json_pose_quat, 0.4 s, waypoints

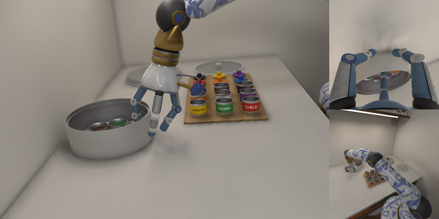R 685 290 55, 27 11 -96, 77 57 28, 47, tips 0 -30 147, 26 15 147, -30 17 148. Base. Camera 546 1025 388, 13 -92 -37, -99 -10 -10
{"arm": {"position": [0.685, 0.290, 0.055], "rotation": [0.099, 0.449, 0.881, 0.111], "gripper": 0.047, "thumb": [0.000, -0.030, 0.147], "index": [0.026, 0.015, 0.147], "middle": [-0.030, 0.017, 0.148]}, "base": [0.000, 0.000, 0.000]}

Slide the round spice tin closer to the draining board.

{"arm": {"position": [0.624, 0.314, 0.057], "rotation": [0.080, 0.422, 0.899, 0.089], "gripper": 0.043, "middle": [-0.024, 0.014, 0.146]}}
